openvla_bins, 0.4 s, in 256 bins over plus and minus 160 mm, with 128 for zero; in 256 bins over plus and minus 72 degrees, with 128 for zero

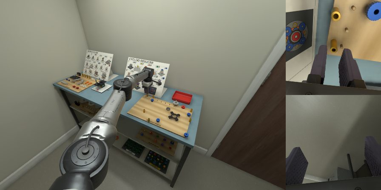R 261 517 -236, 0 82 57, 10 57 -82, 94. L 40 -33 949, 0 82 57, -48 50 -72, 23. Base. Head 84 35. Camera 580, 0 -82 -57

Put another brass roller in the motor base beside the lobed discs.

128 128 128 128 128 128 255 128 140 137 128 128 128 62 128 128 128 128 128
